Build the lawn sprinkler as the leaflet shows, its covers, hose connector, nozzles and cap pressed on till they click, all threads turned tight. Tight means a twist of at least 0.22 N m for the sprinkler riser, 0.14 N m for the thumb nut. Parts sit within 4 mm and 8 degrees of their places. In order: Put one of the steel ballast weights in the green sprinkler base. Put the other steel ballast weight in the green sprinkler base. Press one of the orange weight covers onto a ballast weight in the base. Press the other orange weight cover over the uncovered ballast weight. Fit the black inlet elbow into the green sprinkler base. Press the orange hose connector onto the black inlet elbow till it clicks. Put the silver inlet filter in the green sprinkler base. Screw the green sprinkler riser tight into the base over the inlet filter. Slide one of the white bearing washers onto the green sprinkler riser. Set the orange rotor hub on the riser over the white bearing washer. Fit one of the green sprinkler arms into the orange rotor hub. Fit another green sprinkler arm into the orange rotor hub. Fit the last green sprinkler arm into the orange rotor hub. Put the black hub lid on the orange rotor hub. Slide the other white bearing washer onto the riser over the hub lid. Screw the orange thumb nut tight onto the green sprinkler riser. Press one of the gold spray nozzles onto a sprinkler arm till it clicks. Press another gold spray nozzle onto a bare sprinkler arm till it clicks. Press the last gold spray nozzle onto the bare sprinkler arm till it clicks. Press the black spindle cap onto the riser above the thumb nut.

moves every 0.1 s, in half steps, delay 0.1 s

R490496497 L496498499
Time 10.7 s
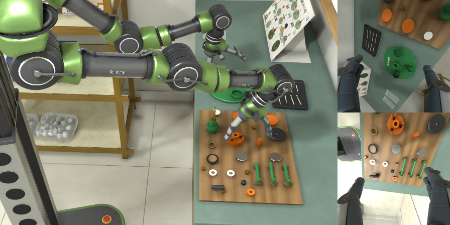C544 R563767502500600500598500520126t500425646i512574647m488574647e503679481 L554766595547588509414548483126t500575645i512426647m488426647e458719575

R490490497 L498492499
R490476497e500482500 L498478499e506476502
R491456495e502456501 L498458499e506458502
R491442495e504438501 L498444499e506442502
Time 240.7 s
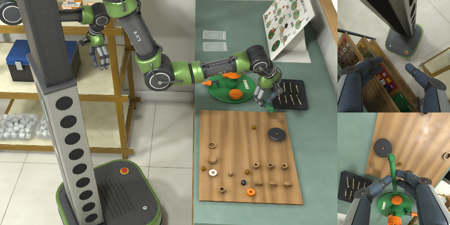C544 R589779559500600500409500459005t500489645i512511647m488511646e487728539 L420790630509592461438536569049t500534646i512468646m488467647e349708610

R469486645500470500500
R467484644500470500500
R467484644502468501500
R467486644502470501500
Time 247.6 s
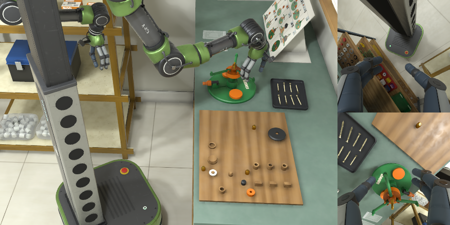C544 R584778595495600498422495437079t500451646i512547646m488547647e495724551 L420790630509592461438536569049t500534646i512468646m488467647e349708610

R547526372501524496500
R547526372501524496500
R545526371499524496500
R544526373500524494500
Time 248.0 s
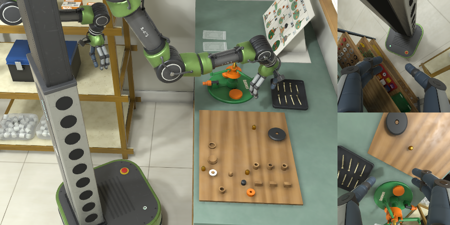C544 R592783574497600500414497449079t500451646i512547646m488547647e495725544 L420790630509592461438536569049t500534646i512468646m488467647e349708610

R544532375500522494500
R543538379499522496500
R536554398499516496500
R528568420499510498500
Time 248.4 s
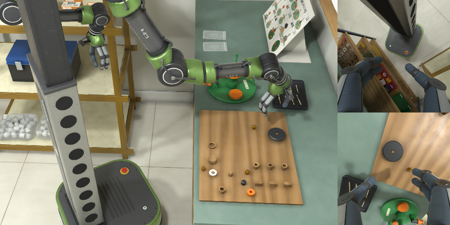C544 R600788553499600500408499460079t500451646i512547646m488547647e498724539 L420790630509592461438536569049t500534646i512468646m488467647e349708610

R516568448
R511556468
R502534484501502498500
hold
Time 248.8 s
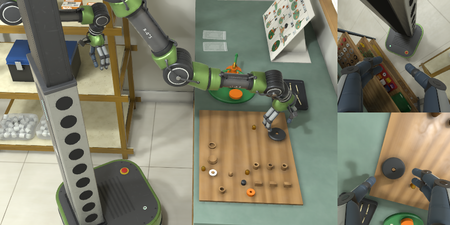C544 R603799544499600500407499463079t500451646i512547646m488547647e503721536 L420790630509592461438536569049t500534646i512468646m488467647e349708610

hold
R496500499500500500500
hold
hold
hold
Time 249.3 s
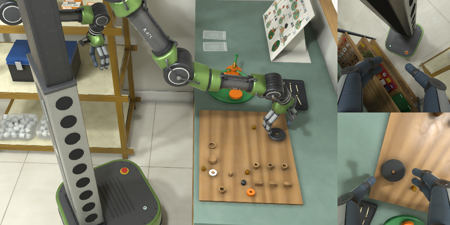C544 R603801544500600500407500463079t500451646i512547646m488547647e504721535 L420790630509592461438536569049t500534646i512468646m488467647e349708610

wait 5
R498498501
hold
hold
R499508502
R499520502
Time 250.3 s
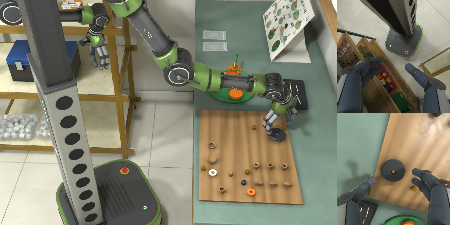C544 R603801544500600500407500463079t500451646i512547646m488547647e504721535 L420790630509592461438536569049t500534646i512468646m488467647e349708610

R499534502
R499538502
R499536502
R498532501
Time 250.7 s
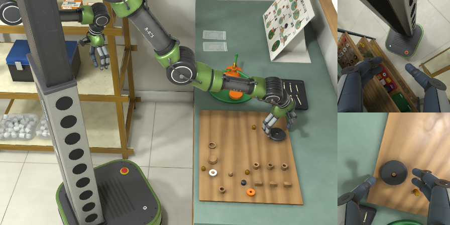C544 R604806544500600500407500463079t500451646i512547646m488547647e506720535 L420790630509592461438536569049t500534646i512468646m488467647e349708610

R496526499
R498518499
hold
R498504499
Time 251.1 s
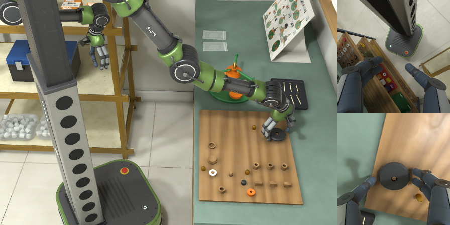C544 R604811544500600500407500463079t500451646i512547646m488547647e509718536 L420790630509592461438536569049t500534646i512468646m488467647e349708610

hold
Rt500503500i500495500m500496500
Rt500504500m500495500
Rt500504500i500495500m500495500
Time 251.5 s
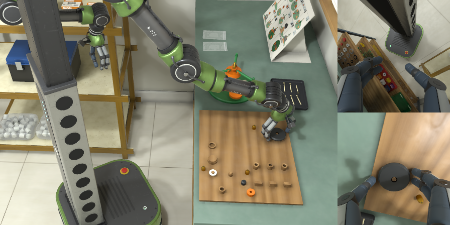C544 R604811544500600500407500463076t500453646i512545646m488545647e510718536 L420790630509592461438536569049t500534646i512468646m488467647e349708610

Rt500504500i500495500m500495500
Rt500504500i500495500m500495500
Rt500505500i500495500m500495500
Rt500505500i500495500m500495500
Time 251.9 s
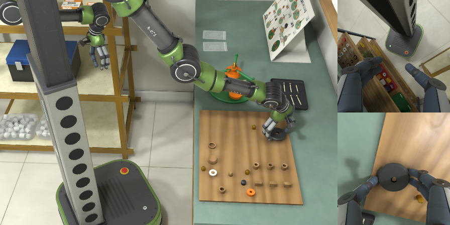C544 R604811544500600500407500463065t500457646i512540646m488540647e510718536 L420790630509592461438536569049t500534646i512468646m488467647e349708610

Rt500505500i500501500m500499500
Rt500502500i500498500m500498500
Rt500507499i500494500m500494500
Rt500512498i500489499m500490499
Rt500513497i500488498m500489498
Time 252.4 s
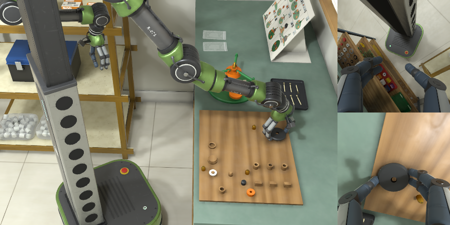C544 R604811544500600500407500463061t500461646i512539647m488538647e510718536 L420790630509592461438536569049t500534646i512468646m488467647e349708610

Rt500514497i500487498m500487498
Rt500513498
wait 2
R498488499
R498478499
R498468499
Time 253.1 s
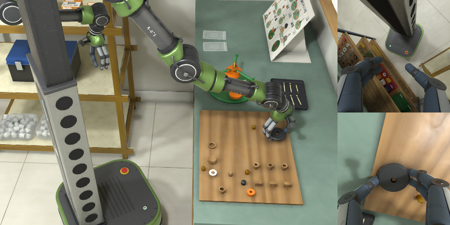C544 R604811544500600500407500463059t500461645i512538646m488538647e509718536 L420790630509592461438536569049t500534646i512468646m488467647e349708610

R498458501
R494444509500498500500
R488432522500492500500
R475428553500482500500
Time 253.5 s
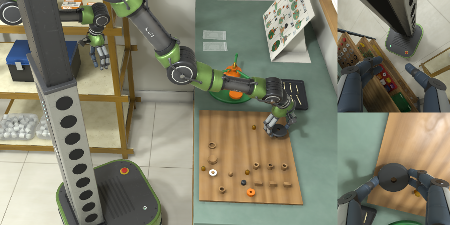C544 R604805544500600500407500463059t500461645i512538646m488538647e506720536 L420790630509592461438536569049t500534646i512468646m488467647e349708610

R463430583500470500500
R452436609500462500500
R445438618500460500500
R444440622500458500500
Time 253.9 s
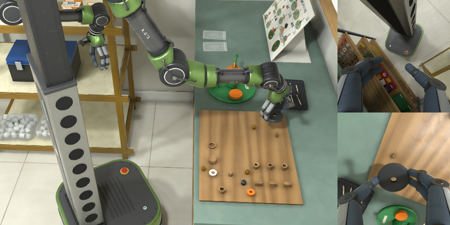C544 R599794556500600500413500451059t500461645i512538646m488538647e499724538 L420790629509592461438536569049t500534646i512468646m488467647e349708610

R446440622500458500500
R446442622502458501500
R446442622502458501500
R446442622501458502500
